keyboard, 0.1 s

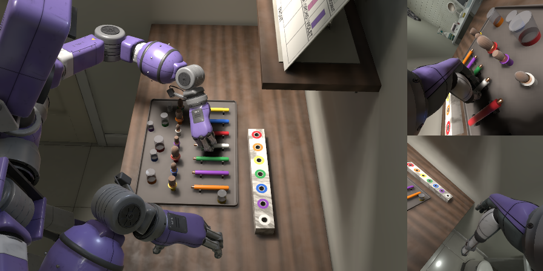R -43 793 376, 0 100 0, 99 0 13, 96, tips 15 -12 123, 21 106 124, 4 106 125, -13 107 122. L 5 1030 827, 37 93 -2, 5 1 100, 8, tips 15 -33 124, 24 -56 126, 7 -56 125, -10 -40 64. Base. Camera 1055, -1 77 64, 100 1 0

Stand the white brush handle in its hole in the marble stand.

L> d4 r8 s6 k1 q1 j1 x8 ring 0 0 -1
